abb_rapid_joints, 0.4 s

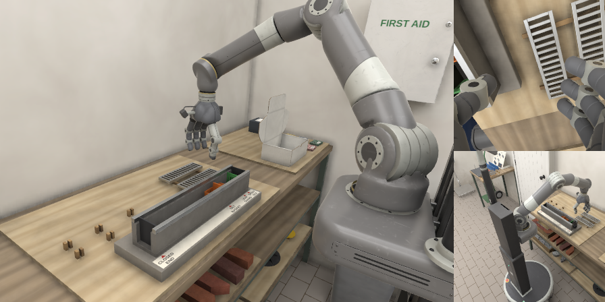R joints 43 41 39 89 -48 70 9, 639 -166 176, 0 0 -100, 91 -41 0, 81, tips 0 -53 176, 30 51 178, 0 51 178, -30 51 178. Torso joints 828. Base. Camera 76 672 542, 46 -82 -35, -86 -51 7
MoveAbsJ [42.7,41.5,38.6,89.3,-47.6,69.8,8.5], vmax, fine, tool0;
g_MoveTo 80.8;
Set_thumb [0.0,-53.5,176.1];
Set_index [30.3,50.6,178.2];
Set_middle [0.0,50.6,178.4];
Set_ring [-30.3,50.5,178.2];
Set_torso [827.7];
Set_base [0.0,0.0,0.0];

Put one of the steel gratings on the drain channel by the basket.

MoveAbsJ [41.9,46.6,38.9,82.1,-51.5,73.6,-9.9], vmax, fine, tool0;
g_MoveTo 83.9;
Set_thumb [0.0,-54.9,176.0];
Set_index [30.3,52.4,178.2];
Set_middle [0.0,52.3,178.4];
Set_ring [-30.3,52.7,178.1];
Set_base [0.1,0.0,0.0];
